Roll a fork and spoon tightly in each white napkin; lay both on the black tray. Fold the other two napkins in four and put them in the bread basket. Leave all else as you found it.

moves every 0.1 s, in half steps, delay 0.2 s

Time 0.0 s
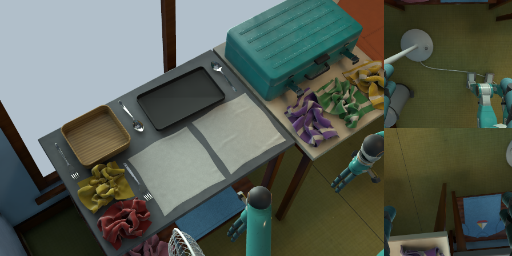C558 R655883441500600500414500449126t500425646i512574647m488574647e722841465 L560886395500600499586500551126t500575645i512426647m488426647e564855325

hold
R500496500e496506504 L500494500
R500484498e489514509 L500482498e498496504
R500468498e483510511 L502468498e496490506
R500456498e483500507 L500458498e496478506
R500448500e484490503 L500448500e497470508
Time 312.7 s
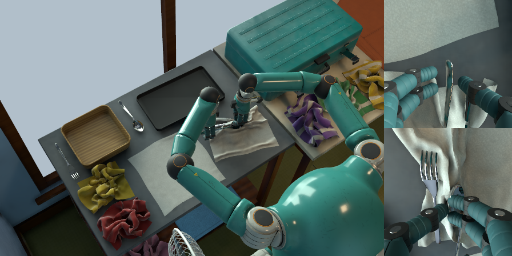C558 R558906516494600496530498405000t500492645i512508646m488506647e635856521 L526910502501600497477503597024t500521645i512479646m488481647e500854433

Lt500500501i500501501m500501501
Lt500497501i500503501m500504501
Li500503501
Lt500496500i500505500m500505500
L502500500t500495500i500505500m500506500
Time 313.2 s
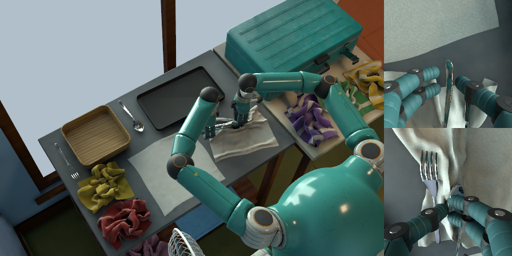C558 R558906516494600496530498405000t500492645i512508646m488506647e635856521 L526910502501600497477503597016t500517645i512482647m488484647e500854433

Lt500495500i500505500m500506500
Lt500496500i500505500m500506500
Lt500501500i500505500m500501500
Lt500501500i500505500m500501499
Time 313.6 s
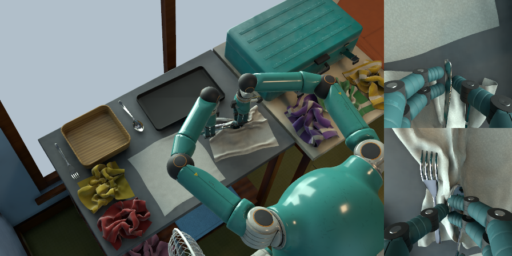C558 R558906516494600496530498405000t500492645i512508646m488507647e635856521 L527910502501600497477503597006t500512646i512487647m488490647e500854434

Li500506500
Lt500498499i500501499m500503499
Lt500489496i500506497m500509497
Lt500480490i500512493m500515493
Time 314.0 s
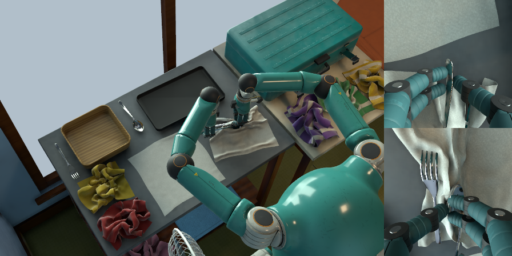C558 R558906516494600496530498405000t500492645i512508646m488507647e635856521 L527910502501600497477503597005t500514646i512492647m488491647e500854434

Lt500476487i500517491m500518491
Li500516492
Ri500489495m500486493 Lt500480489m500517492
hold
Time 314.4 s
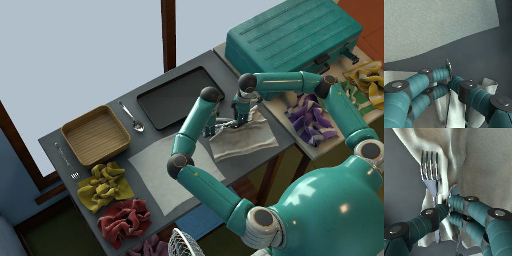C558 R558906516494600496530498405000t500493644i512509646m488508647e635856521 L527910502501600497477503597000t500509644i512493645m488493646e500854434

hold
hold
hold
hold
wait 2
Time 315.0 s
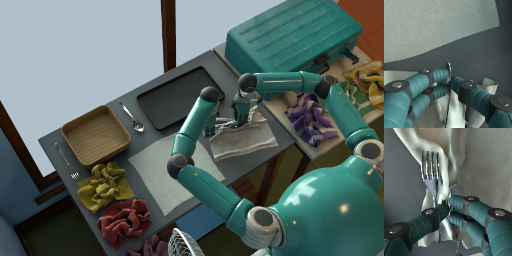C558 R558906516494600496530498405000t500493644i512509646m488508647e635856521 L527910502501600497477503597000t500509644i512493645m488494646e500854434

hold
hold
hold
hold
hold
hold
Lm500517491
hold
hold
hold
hold
hold
hold
hold
hold
hold
hold
hold
hold
hold
hold
Lt500481490m500518490
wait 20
Ri500489495m500487494
Rt500506497i500495497m500493496
Rt500494500i500505500m500504499
Rt500486501i500511500m500512499
Rt500484501i500512500m500513499
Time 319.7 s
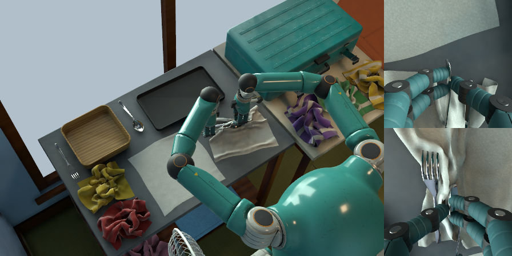C558 R558906516494600496530498405000t500493644i512510647m488509647e635856521 L527910502501600497477503597000t500509644i512493645m488494646e500854434

Rt500488501m500512499
Rt500495500i500504500m500505500
hold
Rt500501500m500499501
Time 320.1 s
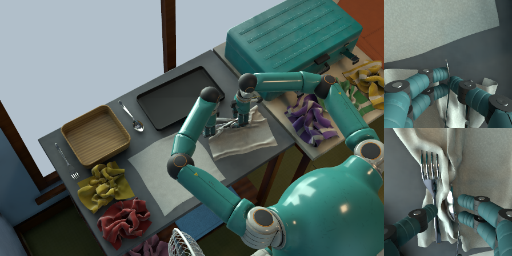C558 R558906516494600496530498405026t500477645i512521646m488521646e635856521 L527910502501600497477503597000t500508644i512493646m488494646e500854434

hold
hold
Lt500483491m500519490
hold
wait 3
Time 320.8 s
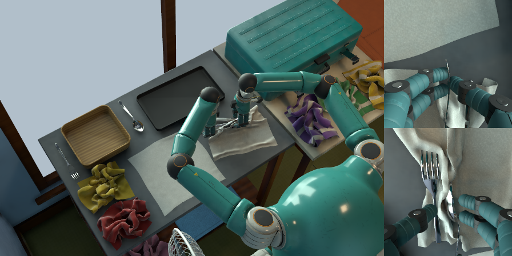C558 R558906516494600496530498405026t500478645i512521646m488521647e635856521 L527910502501600497477503597000t500508644i512493646m488494646e500854434

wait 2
R502496500t500496500i500504500m500504500 L500498500500502504500
R502492500 L500496498499502508500
R500488498 L502494498497500510500
R500486498 L502494500497500512500
R500484498 L502494500497500512500
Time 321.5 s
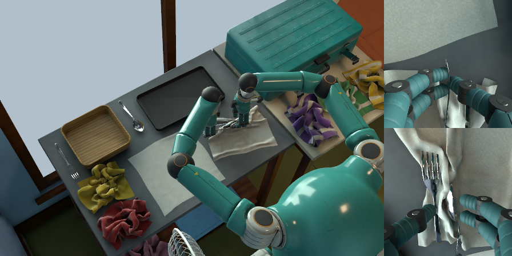C558 R558906516494600496530498405031t500476645i512523646m488523647e635855521 L527910502498600497478502597000t500508644i512493646m488494646e501853434

R502484500 L502494498497500512500
R500488500 L502494500497500510500
R500492500 L502496500499500508500
L502498500500500504500
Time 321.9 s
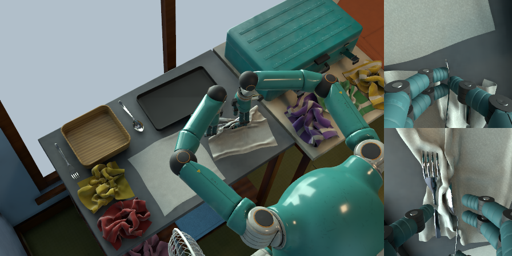C558 R558902516494600496530498405034t500474645i512525647m488525647e635854521 L527909502489599495477503597000t500508644i512493646m488494646e503851436

hold
L500500500
hold
hold
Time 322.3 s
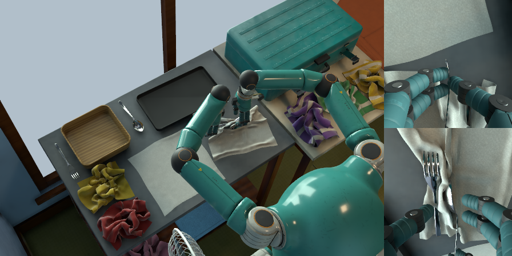C558 R558901516494600496530498405034t500474645i512525647m488525647e635853521 L527908502485599494477502597000t500508644i512493646m488494646e504851437

L500500500500500496500
L500500500503500492500
L498500500503500490500
L498498500503500488500
L498498500503500486500t500484492m500519489
L498500500503500486500
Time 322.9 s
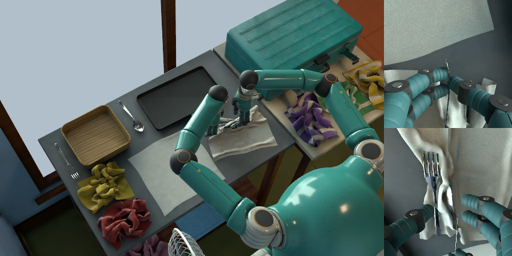C558 R558901516494600496530498405034t500474645i512525647m488525647e635853521 L527908502490599495477502597000t500508644i512493646m488494646e503851436

L498502498503500486500
L498500500503500486500
L498498500503500486500
L498500500503500486500
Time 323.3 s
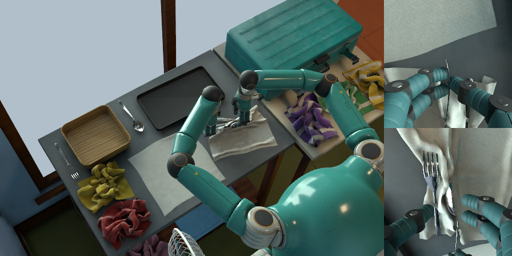C558 R558901516494600496530498405034t500474645i512525647m488525647e635853521 L527908502500600497478502597000t500509644i512493646m488495646e500853433

L498500500503500486500
L498500500503498486500
L498500498503498488500
L500500500503500492500
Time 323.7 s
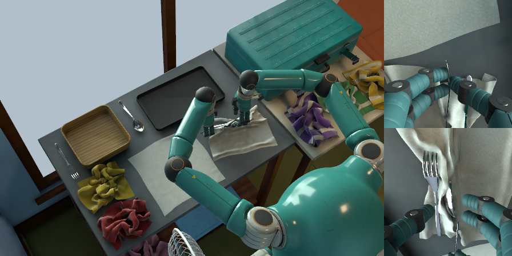C558 R558901516494600496530498405034t500474645i512525647m488525647e635853521 L527908502509600500478503597000t500509644i512494645m488495645e498854431

hold
L500500500500500498500
hold
hold
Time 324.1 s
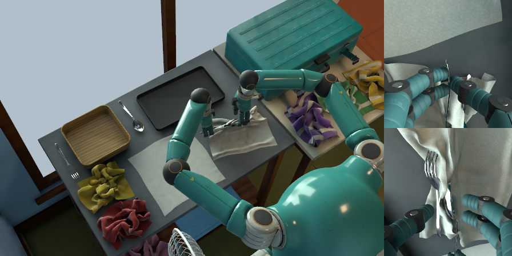C558 R558901516494600496530498405034t500474645i512525647m488525647e635853521 L527908502515599501477502597000t500509644i512494645m488495645e497856429

hold
hold
hold
R514498503500500498500
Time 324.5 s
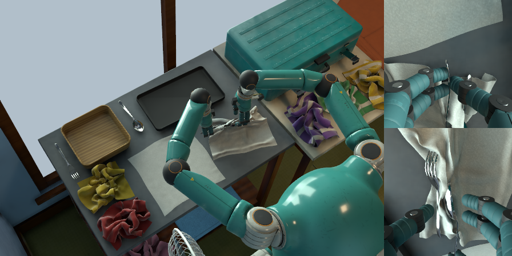C558 R558901516494600496530498405034t500474645i512525647m488525647e635853521 L527908502516599501477503597000t500509644i512494645m488495645e497856429

R529496508500498498500
R545496516500496496500e537490511
R553498516500496494500
R555500514500496494500
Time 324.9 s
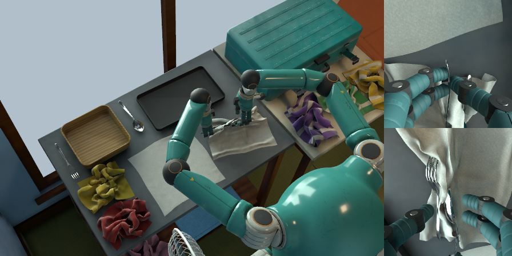C558 R561901516495600496530498405034t500474645i512525647m488525647e637853521 L526908502515599501477503597000t500509644i512494645m488495645e497856429

R555504512500496496500
R557510512500496496500
R555516510500496496500
R544516505500496496500
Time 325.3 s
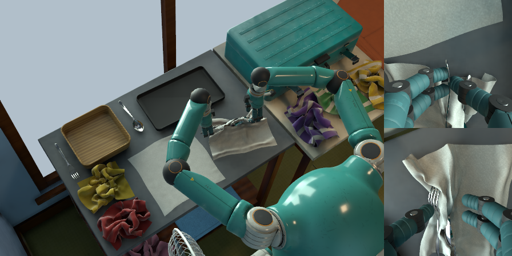C558 R573901519498600497533498406034t500474645i512525647m488525647e647852524 L526908502516599501477503597000t500509644i512494645m488495645e497856429

R530512504500496496500
R516508501
hold
hold
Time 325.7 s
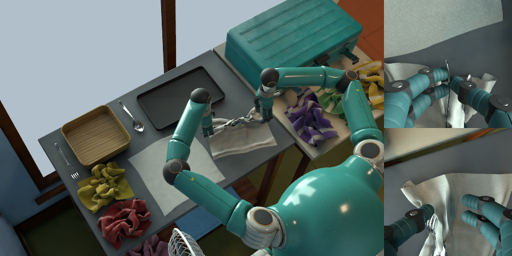C558 R582904521500600497536497407034t500474645i512525647m488525647e655853525 L527908502515599501477503597000t500509644i512494645m488495645e497856429

hold
R500508504t500501500i500499500m500498500
R499516510t500506499i500495499m500494499
R499526512t500501500i500498500m500498499
R499530512t500507498i500494498m500494498
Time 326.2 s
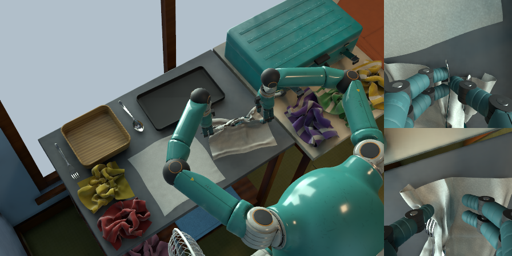C558 R583905521501600497536497407034t500474645i512525647m488525647e656854525 L527908502515599501477503597000t500509644i512494645m488495645e497855429

R499534510t500499501i500501501m500501501
R499532508m500502501
R500526506
R500520504i500501500
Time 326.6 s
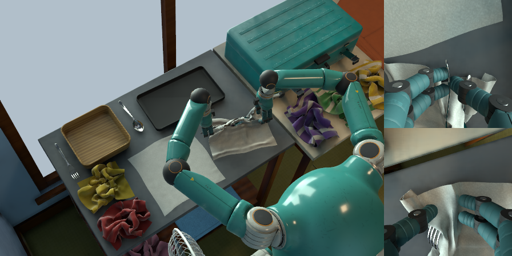C558 R583911524502600497536497407024t500479644i512521646m488520646e656857525 L527908502515599501477503597000t500509644i512494645m488495645e497856429

Rt500499500
hold
hold
R500502500
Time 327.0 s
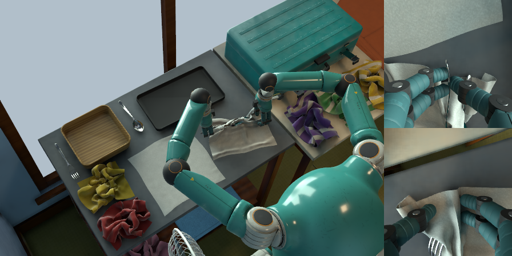C558 R583915524502600497536497407029t500477646i512523647m488523647e656859525 L527908502515599501477503597000t500509644i512494645m488495645e497856429

R500504500
R500506500
R500506500
R500506498
R500508498
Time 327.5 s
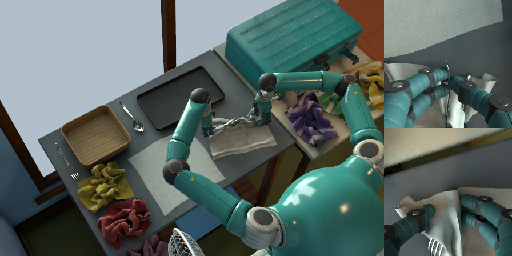C558 R583916525501600497536497407030t500476645i512523647m488523647e656859525 L527908502515599501477503597000t500509644i512494645m488495645e497856429

R500508498500500500500
hold
Rt500499501
R502506498498500500500
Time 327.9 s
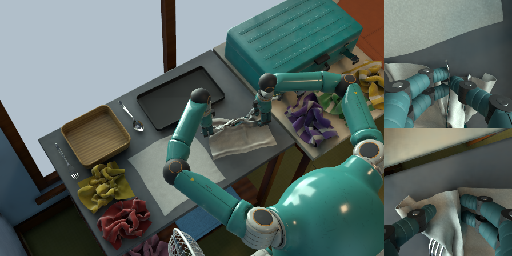C558 R583916525501600498536498407029t500477645i512523647m488523647e656859525 L527908502515599501477503597000t500509644i512494645m488495645e497855429

hold
Rt500498501
hold
Rt500504500i500495500m500495500
hold
Rt500505500m500494500
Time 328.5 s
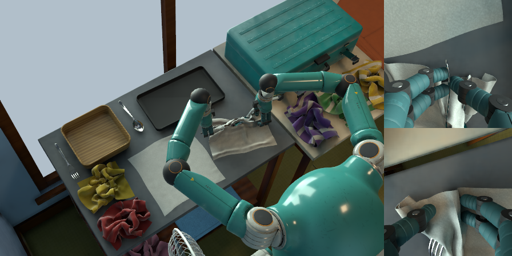C558 R583916524501600498536498407029t500476645i512523647m488523647e656859525 L527908502515599501477503597000t500509644i512494645m488495645e497856429

Rt500504500i500495500m500494500
R500506498t500504500i500495500m500494500
Rt500504500i500495500m500494500
Rt500504501i500495500m500494500
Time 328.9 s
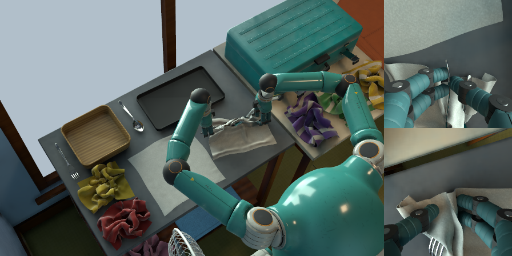C558 R583916525501600498536498407020t500481645i512518647m488517647e656859525 L527908502515599501477503597000t500509644i512494645m488495645e497856429

Rt500504501i500495500m500494500
Rt500504501i500495500m500494500
Rt500505500i500495500m500494500
Rt500505500i500495500m500494500
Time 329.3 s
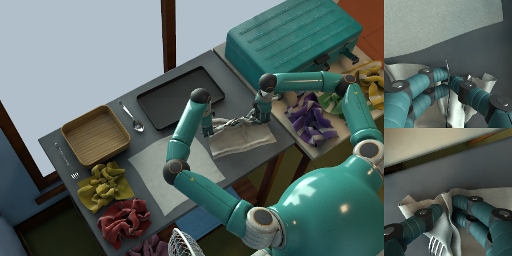C558 R582916525501600498536498407009t500486645i512512647m488511647e656859525 L527908502515599501477503597000t500509644i512494645m488495645e497856429

Rt500505500i500495500m500494500
Rt500505500i500494500m500494500
Rt500505500i500494499
Rt500501500i500494500m500498499
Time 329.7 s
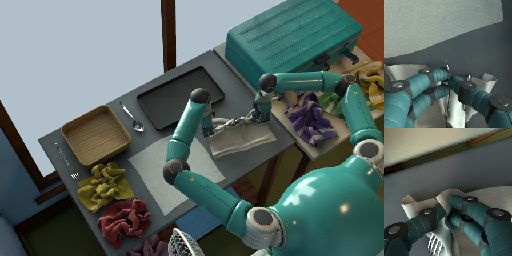C558 R582916524501600498536498407000t500491645i512507647m488505647e656859525 L527908502515599501477503597000t500509644i512494645m488495645e497856429

R502508500t500511495i500491496m500490495
R502508500t500521489i500484492m500482491
R502506500t500528483i500479487m500476487
Lt500484492m500519488
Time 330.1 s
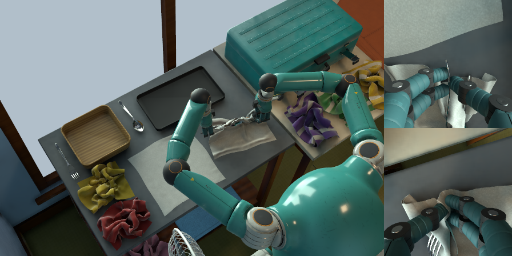C558 R583916524501600498536498407000t500491646i512504648m488504648e656859525 L527908502515599501477503597000t500509644i512494645m488495645e497856429

Ri500479488
R502506500
hold
hold
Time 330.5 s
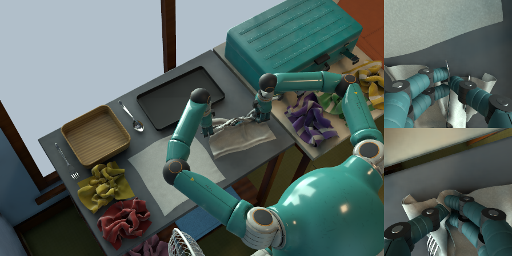C558 R583916524501600498536498407000t500493646i512504647m488503647e656859525 L527908502515599501477503597000t500509644i512494645m488496645e497856429

hold
hold
R502508500
hold
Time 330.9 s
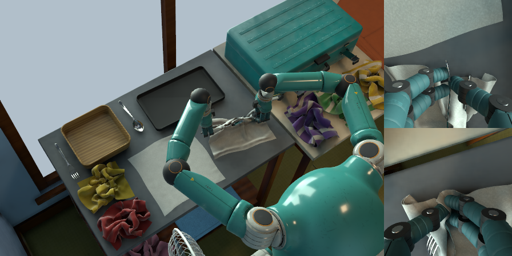C558 R583916524501600498536498407000t500493646i512504647m488503647e656859525 L527908502515599501477503597000t500509644i512494645m488496645e497855429

R502506500
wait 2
L498500500t500477488i500520490m500522487
L496500500t500476487i500521489m500523486
L492500497t500476486
L490500497
L490500497
